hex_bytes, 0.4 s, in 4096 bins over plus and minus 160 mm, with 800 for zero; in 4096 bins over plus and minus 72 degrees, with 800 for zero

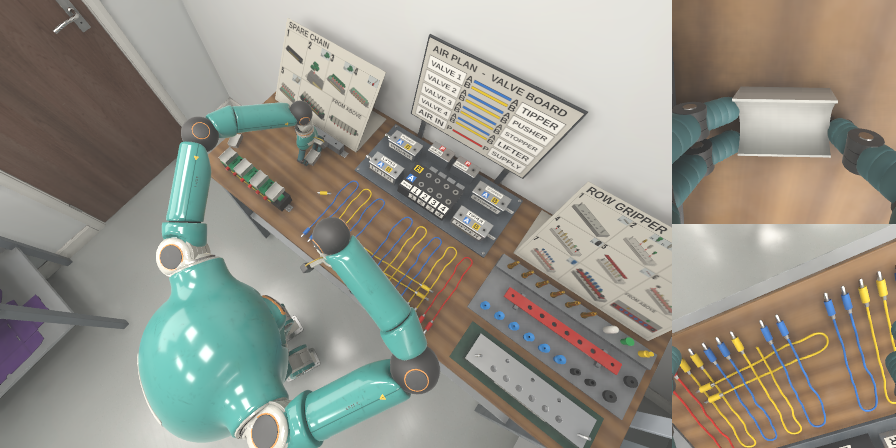R -42 817 201, 0 100 0, -51 0 86, 126, tips 0 -75 146, 12 74 147, -12 74 147. L -150 1027 673, 1 100 1, -55 1 -84, 53, tips 0 36 146, 12 -35 146, -12 -34 146. Base. Camera 1905, -5 93 36, 100 6 0

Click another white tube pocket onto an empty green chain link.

8008008008008008000008008008008008008008008008007F8802818800800800B208007FB7F68007EA8028007F2801800800800
